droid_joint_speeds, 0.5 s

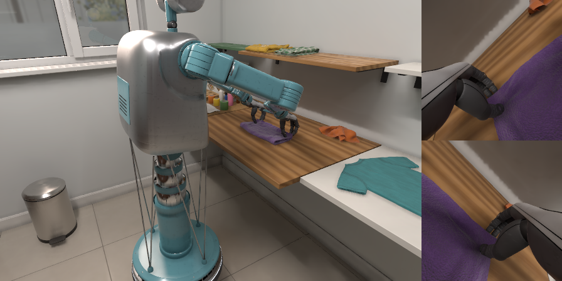R joints 72 26 -97 83 22 -57 84, 594 -118 807, 13 0 -99, 99 0 13, 27, tips 15 26 124, 21 68 125, 4 68 125. L joints 72 26 -96 83 22 -57 83, 592 113 807, 12 0 -99, -99 0 -12, 27, tips 15 -26 124, 21 -68 125, 4 -68 125. Torso joints 312. Base. Camera -333 -988 1328, 44 80 -41, 87 -49 -2

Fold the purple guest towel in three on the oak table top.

[0.00, 0.03, 0.01, 0.08, -0.01, -0.05, 0.02, 0.88, 0.000, 0.006, 0.000, 0.000, -0.015, 0.000, 0.000, -0.016, 0.000, 0.00, 0.04, 0.01, 0.09, -0.02, -0.05, 0.02, 0.88, 0.000, -0.007, 0.000, 0.000, 0.011, 0.000, 0.000, 0.015, 0.000, 0.000, 0.000, 0.000, 0.000]
